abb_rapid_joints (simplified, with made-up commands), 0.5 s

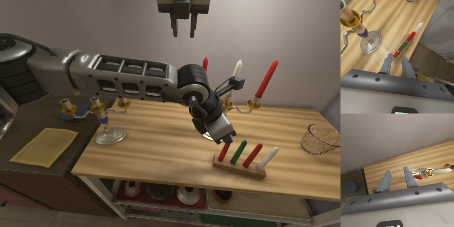R joints 127 17 -105 79 -87 84 74, 558 -82 385, 54 -14 -83, -25 -97 0, 35. L joints 95 4 -97 100 -95 49 17, 356 -179 170, 7 -55 -83, -99 -13 0, 27. Torso joints 374. Base. Head -5 43. Camera 123 -7 479, 73 -6 -68, -8 -100 0
T_ROB_R: MoveAbsJ [127.4,16.7,-105.3,79.0,-86.7,84.2,73.8], v10, fine, tool0;
T_ROB_R: g_MoveTo 35.4;
T_ROB_L: MoveAbsJ [95.4,3.8,-97.2,99.5,-94.8,49.4,16.6], v10, fine, tool0;
T_ROB_L: g_MoveTo 27.4;
Set_torso [374.3];
Set_base [0.0,0.0,0.0];
Set_head [-4.8,42.7];

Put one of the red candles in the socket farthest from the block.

T_ROB_L: MoveAbsJ [90.3,-0.7,-101.3,94.2,-100.2,45.8,17.0], v150, fine, tool0;
Set_base [0.0,0.1,0.0];
